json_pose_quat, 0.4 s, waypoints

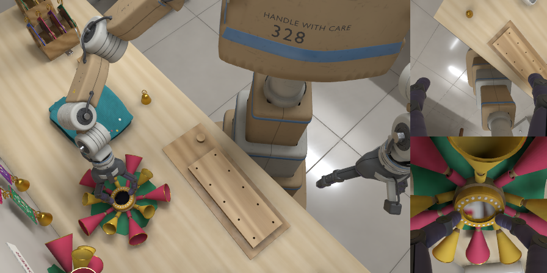R 358 -458 50, 34 20 -92, -49 87 0, 44, tips 0 -31 146, 0 29 143. L 398 93 425, 0 0 -100, 0 -100 0, 126, tips 0 75 146, 0 -74 147. Base. Camera 658 -201 1130, -43 -2 -90, -9 100 2
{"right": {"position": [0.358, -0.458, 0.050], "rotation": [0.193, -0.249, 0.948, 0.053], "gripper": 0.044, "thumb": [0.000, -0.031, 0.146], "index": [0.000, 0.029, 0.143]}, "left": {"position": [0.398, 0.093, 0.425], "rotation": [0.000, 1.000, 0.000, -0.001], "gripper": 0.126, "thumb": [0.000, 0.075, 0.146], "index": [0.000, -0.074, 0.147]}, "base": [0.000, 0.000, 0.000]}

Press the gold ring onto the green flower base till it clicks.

{"right": {"position": [0.357, -0.459, 0.054], "rotation": [0.188, -0.252, 0.948, 0.049], "gripper": 0.030, "thumb": [0.000, -0.025, 0.145], "index": [0.000, 0.021, 0.145]}, "left": {"position": [0.401, 0.090, 0.425], "rotation": [-0.001, 1.000, 0.000, -0.001]}}
